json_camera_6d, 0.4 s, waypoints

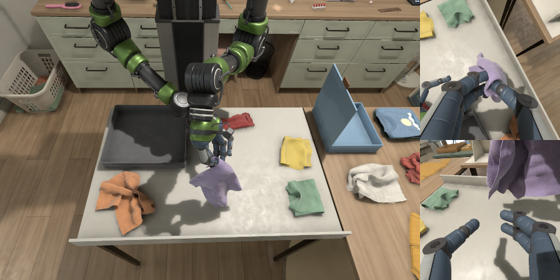R 44 54 861, 38 92 -2, -91 37 -20, 32, tips 0 -25 145, 12 24 146, -12 24 147. L 19 59 683, 31 72 63, -51 68 -53, 0, tips 0 5 147, 12 -7 148, -12 -7 148. Base. Camera 868, 3 -55 -83
{"right": {"position": [0.044, 0.054, 0.861], "rotation": [0.175, -0.094, -0.980, -0.907, 0.373, -0.197], "gripper": 0.032, "thumb": [0.000, -0.025, 0.145], "index": [0.012, 0.024, 0.146], "middle": [-0.012, 0.024, 0.147]}, "left": {"position": [0.019, 0.059, 0.683], "rotation": [0.803, 0.155, -0.575, -0.508, 0.681, -0.527], "gripper": 0.000, "thumb": [0.000, 0.005, 0.147], "index": [0.012, -0.007, 0.148], "middle": [-0.012, -0.007, 0.148]}, "base": [0.000, 0.000, 0.000]}

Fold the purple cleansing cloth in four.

{"right": {"position": [0.068, 0.077, 0.842], "rotation": [0.163, -0.098, -0.982, -0.908, 0.374, -0.188], "gripper": 0.032, "thumb": [0.000, -0.025, 0.145], "index": [0.012, 0.024, 0.146], "middle": [-0.012, 0.025, 0.147]}, "left": {"position": [0.019, 0.058, 0.683], "rotation": [0.803, 0.155, -0.575, -0.508, 0.681, -0.527], "gripper": 0.000, "thumb": [0.000, -0.014, 0.136], "index": [0.012, 0.009, 0.140], "middle": [-0.012, 0.008, 0.141]}, "base": [0.000, 0.000, 0.000]}
